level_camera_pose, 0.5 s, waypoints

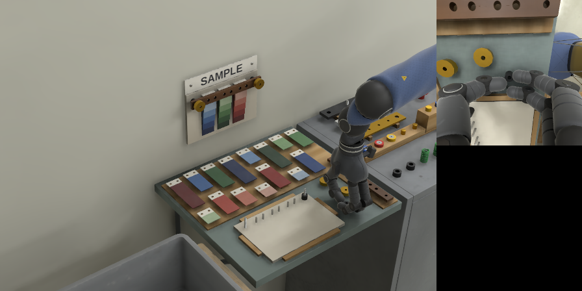R 323 1216 1460, 0 100 0, 51 0 -86, 4, tips 0 -16 159, 15 15 160, -15 6 159. Base. Camera 1225, 0 57 82, 100 0 0
R581804615500600500551500414004t500500500i500500500m500500500 B500500500

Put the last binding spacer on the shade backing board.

R580798615500600500551500414000t500503498i500495498m500498499
